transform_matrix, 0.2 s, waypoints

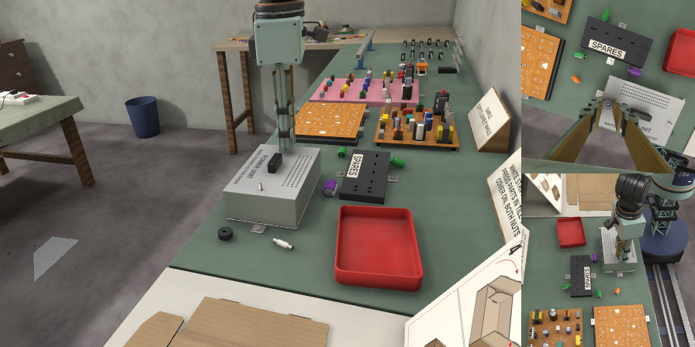R 704 -449 96, 0 0 -100, -99 -17 0, 25. Camera -7 -659 417, 82 32 -48, 32 -94 -9
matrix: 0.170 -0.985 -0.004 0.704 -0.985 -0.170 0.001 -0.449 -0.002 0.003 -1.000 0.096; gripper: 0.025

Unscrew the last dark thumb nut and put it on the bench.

matrix: 0.231 -0.973 -0.004 0.704 -0.973 -0.231 0.001 -0.449 -0.002 0.003 -1.000 0.096; gripper: 0.040
